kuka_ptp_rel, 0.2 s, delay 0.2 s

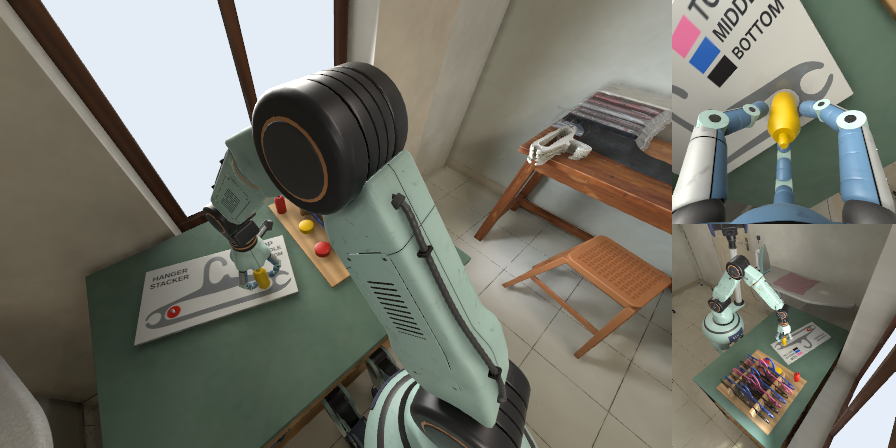R joints -15 23 106 -5 40 -163, 437 125 66, 0 0 -100, -100 -3 0, 42, tips 0 -29 146, 25 14 146, -25 14 146. Torso joints 182. Base. Camera 40 163 668, 52 -40 -75, -61 -80 0

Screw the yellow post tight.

PTP_REL {A1 0.00, A2 0.02, A3 -0.04, A4 0.00, A5 0.04, A6 -0.29}
GRIP(36.2)
SET_thumb({thumb_x 0.0, thumb_y 4.7, thumb_z 0.0})
SET_index({index_x -3.3, index_y -2.4, index_z 0.0})
SET_middle({middle_x 3.1, middle_y -2.1, middle_z 0.1})
